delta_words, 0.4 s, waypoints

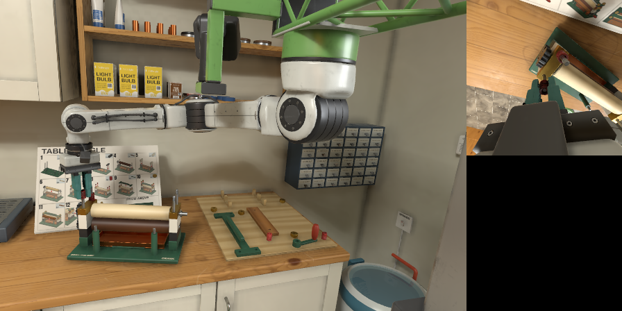R -429 338 818, 0 100 0, 69 0 72, 17. Base. Camera 1423, 1 23 97, 100 -6 0

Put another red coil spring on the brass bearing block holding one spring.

R right 1 down 22 tipaway 0 close 8 B500500500
